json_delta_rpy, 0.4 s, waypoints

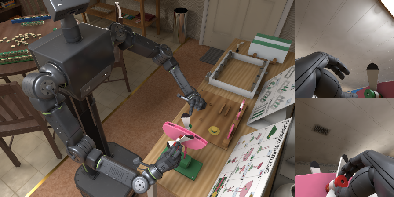R 534 -26 219, 3 100 0, 63 -2 78, 17, tips 12 24 104, 20 54 105, 5 53 105, -8 34 52, -17 33 47. L 519 183 221, 22 -97 0, -44 -10 -89, 36, tips 13 -15 105, 20 -64 106, 5 -64 106, -8 -34 55, -18 -33 50. Base. Camera 733 -494 981, -41 59 -70, 84 53 -4

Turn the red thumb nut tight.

{"right": {"position": {"x": 0.4, "y": 0.4, "z": 0.2}, "rotation": {"roll": 1.2, "pitch": 28.9, "yaw": 1.0}, "grip": 0.03, "thumb": {"thumb_x": 2.0, "thumb_y": 13.6, "thumb_z": -3.9}, "index": {"index_x": -0.9, "index_y": -7.9, "index_z": -2.0}, "middle": {"middle_x": -0.3, "middle_y": -5.4, "middle_z": -2.2}, "ring": {"ring_x": 0.1, "ring_y": -0.1, "ring_z": -2.6}, "little": {"little_x": 0.0, "little_y": -0.3, "little_z": -2.5}}, "left": {"position": {"x": 0.1, "y": 0.2, "z": -0.1}, "thumb": {"thumb_x": 0.5, "thumb_y": -0.3, "thumb_z": 0.0}, "index": {"index_x": 0.4, "index_y": 0.4, "index_z": 0.0}, "middle": {"middle_x": 0.0, "middle_y": -0.1, "middle_z": 0.0}, "ring": {"ring_x": 0.0, "ring_y": 0.0, "ring_z": 0.1}, "little": {"little_x": 0.4, "little_y": -0.1, "little_z": -0.6}}, "base": {"forward": 0.0, "left": -0.1, "turn_left": 0.0}}
